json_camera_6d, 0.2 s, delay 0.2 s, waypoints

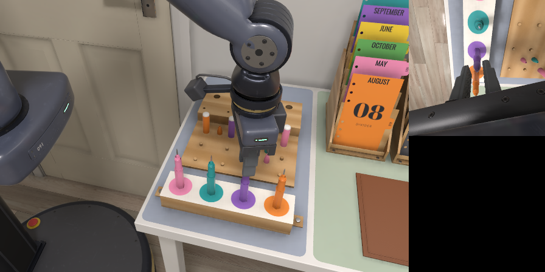R 71 44 542, 1 73 69, -8 -68 72, 21. Base. Camera 537, -2 -73 -69
{"arm": {"position": [0.071, 0.044, 0.542], "rotation": [-0.997, 0.059, -0.050, -0.077, -0.685, 0.725], "gripper": 0.021}, "base": [0.000, 0.000, 0.000]}

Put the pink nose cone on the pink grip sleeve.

{"arm": {"position": [0.071, 0.022, 0.522], "rotation": [-0.961, 0.195, -0.194, -0.275, -0.658, 0.701], "gripper": 0.021}, "base": [-0.001, 0.000, 0.000]}
